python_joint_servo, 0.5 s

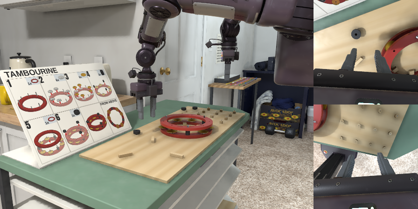R joints 140 65 -132 127 -82 18 127, 379 -289 195, 0 0 -100, 32 -95 0, 51. L joints 101 19 -115 78 -71 14 126, 549 104 86, -1 0 -100, -40 -92 0, 40. Torso joints 768. Base. Camera 24 887 334, 51 -83 -22, -85 -52 0
right.servo_j([2.437, 1.141, -2.300, 2.215, -1.438, 0.308, 2.214])
right.gripper.move(0.051)
left.servo_j([1.756, 0.334, -2.003, 1.364, -1.241, 0.249, 2.197])
left.gripper.move(0.040)
torso.move(0.768)
base.move(0.000, 0.000, 0.000)

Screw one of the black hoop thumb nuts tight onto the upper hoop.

right.servo_j([2.439, 1.143, -2.299, 2.218, -1.439, 0.308, 2.215])
left.servo_j([1.691, 0.270, -2.068, 1.163, -1.178, 0.280, 1.976])
